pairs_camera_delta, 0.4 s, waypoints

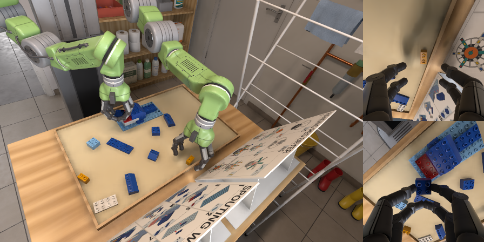R -230 -19 695, -15 69 71, 99 6 15, 25, tips 18 -20 146, 18 21 146, -18 5 141, -18 -5 141. L 26 123 649, -26 78 57, 79 51 -34, 71, tips 18 44 146, 18 -43 147, -18 -43 146, -18 43 146. Base. Camera 1448, 15 -68 -71

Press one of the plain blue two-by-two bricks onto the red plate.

R: position x=-5 y=-25 z=+19 rotation rx=-5.8 ry=+29.0 rz=+30.1 grip=-15 thumb thumb_x=+0 thumb_y=+32 thumb_z=-16 index index_x=+0 index_y=-44 index_z=-26 middle middle_x=+0 middle_y=-25 middle_z=-16 ring ring_x=+0 ring_y=+25 ring_z=-16 | L: position x=+0 y=+1 z=+0 grip=-1 thumb thumb_x=+0 thumb_y=+0 thumb_z=+0 index index_x=+0 index_y=+0 index_z=+0 middle middle_x=+0 middle_y=-1 middle_z=+0 ring ring_x=+0 ring_y=-1 ring_z=+0 | base forward=+0 left=+0 turn_left=+0.0
